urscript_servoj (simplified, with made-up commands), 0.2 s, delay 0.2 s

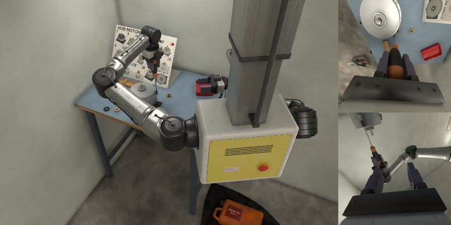R joints 47 27 -56 111 110 -33 -49, 452 63 1008, -3 100 0, -100 -3 0, 56. L joints 98 47 -85 90 96 -101 -97, 565 290 1069, 0 0 -100, 64 -77 0, 29. Torso joints 273. Base. Camera -668 272 1922, 72 -3 -69, -8 -100 -4
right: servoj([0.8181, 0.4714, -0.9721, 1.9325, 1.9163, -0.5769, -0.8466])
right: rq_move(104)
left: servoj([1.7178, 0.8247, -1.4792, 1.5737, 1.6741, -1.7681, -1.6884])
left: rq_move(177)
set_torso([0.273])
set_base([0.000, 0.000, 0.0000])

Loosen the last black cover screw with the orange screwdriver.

right: servoj([0.8197, 0.4724, -0.9719, 1.9336, 1.9162, -0.5769, -0.8440])
left: servoj([1.7352, 0.8343, -1.5070, 1.5849, 1.6864, -1.7511, -0.7329])
left: rq_move(193)
set_torso([0.272])
set_base([0.000, 0.000, -0.0002])
